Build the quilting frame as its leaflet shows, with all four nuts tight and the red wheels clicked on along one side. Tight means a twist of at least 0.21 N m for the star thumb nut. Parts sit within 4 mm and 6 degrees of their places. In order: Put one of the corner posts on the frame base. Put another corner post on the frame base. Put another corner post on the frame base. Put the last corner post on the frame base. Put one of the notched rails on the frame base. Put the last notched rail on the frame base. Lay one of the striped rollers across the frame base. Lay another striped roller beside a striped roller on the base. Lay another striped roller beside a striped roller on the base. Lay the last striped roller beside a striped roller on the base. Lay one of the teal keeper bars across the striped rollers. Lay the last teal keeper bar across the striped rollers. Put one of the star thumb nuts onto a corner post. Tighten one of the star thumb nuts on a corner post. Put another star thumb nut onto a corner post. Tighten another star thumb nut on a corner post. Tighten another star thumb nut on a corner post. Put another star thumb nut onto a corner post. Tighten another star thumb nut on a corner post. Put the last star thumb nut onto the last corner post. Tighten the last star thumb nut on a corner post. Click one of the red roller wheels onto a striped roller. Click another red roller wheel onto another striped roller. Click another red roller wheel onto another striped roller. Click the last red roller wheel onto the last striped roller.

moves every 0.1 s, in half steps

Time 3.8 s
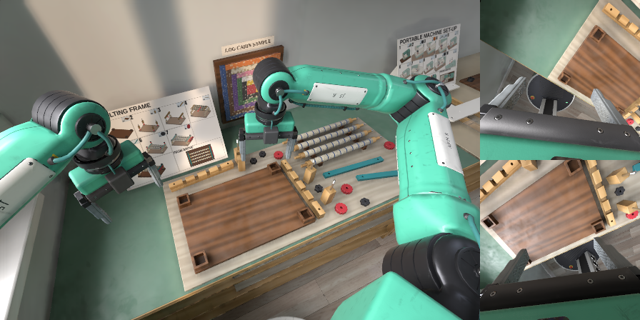C549 R510612350496600497600504504110e600581362 L435602311500600500570500572110e396561228

R494490498506506496500e482482503
R496490498504504496500e486486503
R496492498502502498500e490488502
R498494498502502500500
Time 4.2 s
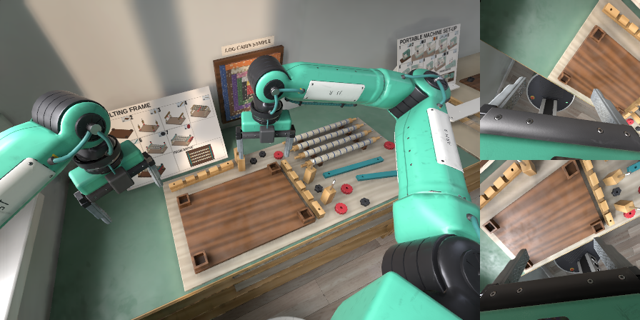C549 R508610350499600500600501501110e598577362 L435602312500600500570500572110e396561228

hold
hold
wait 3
R500496494
hold
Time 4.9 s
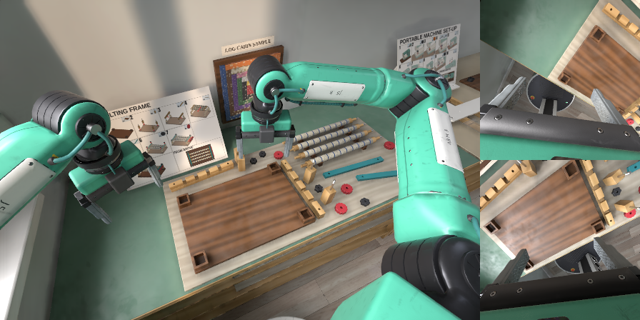C549 R508610350499600500600501501110e598577362 L435602312500600500570500572110e396561228

R498496494
hold
hold
hold
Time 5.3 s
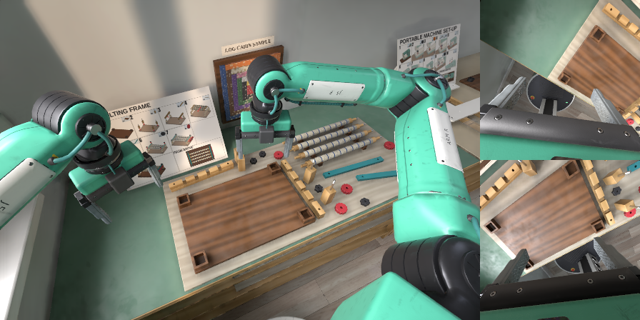C549 R508610350499600500600501501110e597577362 L435602312500600500570500572110e396561228

B496496498
B487486495
B476475491
B467466488
